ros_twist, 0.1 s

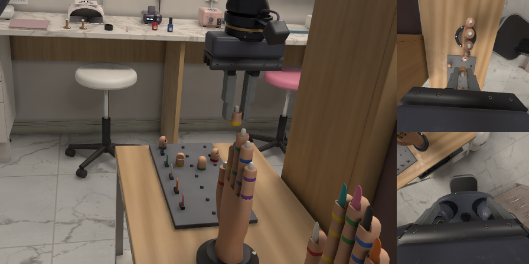R 287 -2 443, 0 0 -100, 0 -100 0, 110. L 518 324 241, 0 0 -100, -91 -41 0, 18. Camera 552 -333 493, -12 90 -41, 98 18 9

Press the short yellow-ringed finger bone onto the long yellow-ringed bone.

right_twist: {linear: {x: 0.000, y: 0.000, z: 0.000}, angular: {x: 0.00, y: 0.00, z: 0.00}}
right_gripper: {position: 0.110}
left_twist: {linear: {x: 0.026, y: -0.106, z: 0.063}, angular: {x: 0.00, y: 0.00, z: 0.00}}
left_gripper: {position: 0.000}
